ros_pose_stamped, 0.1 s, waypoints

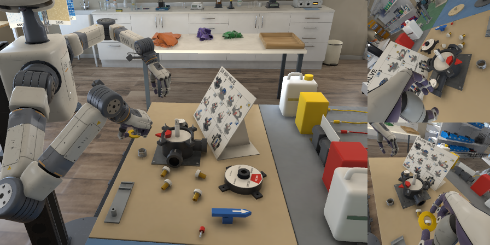R 349 -284 1060, -14 32 -94, 92 39 -1, 24, tips 17 20 107, 16 73 108, 7 45 62, -10 43 56, -22 42 51. L 481 142 1022, 0 0 -100, -57 82 0, 35, tips 15 -22 124, 23 -71 125, 7 -72 125, -10 -40 66, -21 -40 59. Base. Camera 358 -1138 1552, 16 87 -47, 98 -19 -2
right_pose: {position: {x: 0.3491, y: -0.2839, z: 1.0600}, orientation: {x: -0.543, y: -0.821, z: -0.094, w: 0.148}}
right_gripper: {position: 0.0235}
right_thumb: {thumb_x: 0.0168, thumb_y: 0.0203, thumb_z: 0.1066}
right_index: {index_x: 0.0164, index_y: 0.0728, index_z: 0.1083}
right_middle: {middle_x: 0.0065, middle_y: 0.0448, middle_z: 0.0625}
right_ring: {ring_x: -0.0101, ring_y: 0.0432, ring_z: 0.0558}
right_little: {little_x: -0.0220, little_y: 0.0419, little_z: 0.0510}
left_pose: {position: {x: 0.4808, y: 0.1421, z: 1.0225}, orientation: {x: 0.300, y: -0.954, z: -0.002, w: 0.000}}
left_gripper: {position: 0.0346}
left_thumb: {thumb_x: 0.0152, thumb_y: -0.0218, thumb_z: 0.1239}
left_index: {index_x: 0.0235, index_y: -0.0712, index_z: 0.1254}
left_middle: {middle_x: 0.0066, middle_y: -0.0717, middle_z: 0.1250}
left_ring: {ring_x: -0.0098, ring_y: -0.0403, ring_z: 0.0661}
left_little: {little_x: -0.0210, little_y: -0.0396, little_z: 0.0593}
base: {forward: 0.0000, left: 0.0000, turn_left: 0.000}

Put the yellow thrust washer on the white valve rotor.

right_pose: {position: {x: 0.3712, y: -0.2558, z: 1.0679}, orientation: {x: -0.475, y: -0.863, z: -0.086, w: 0.147}}
right_gripper: {position: 0.0088}
right_thumb: {thumb_x: 0.0170, thumb_y: 0.0244, thumb_z: 0.1054}
right_index: {index_x: 0.0172, index_y: 0.0678, index_z: 0.1065}
right_middle: {middle_x: 0.0066, middle_y: 0.0443, middle_z: 0.0627}
right_ring: {ring_x: -0.0104, ring_y: 0.0426, ring_z: 0.0559}
right_little: {little_x: -0.0214, little_y: 0.0415, little_z: 0.0511}
left_pose: {position: {x: 0.4806, y: 0.1424, z: 1.0225}, orientation: {x: 0.300, y: -0.954, z: -0.001, w: 0.000}}
left_thumb: {thumb_x: 0.0150, thumb_y: -0.0218, thumb_z: 0.1239}
left_index: {index_x: 0.0235, index_y: -0.0718, index_z: 0.1259}
left_middle: {middle_x: 0.0066, middle_y: -0.0718, middle_z: 0.1250}
left_ring: {ring_x: -0.0098, ring_y: -0.0404, ring_z: 0.0662}
left_little: {little_x: -0.0207, little_y: -0.0396, little_z: 0.0593}
base: {forward: 0.0000, left: 0.0001, turn_left: 0.000}
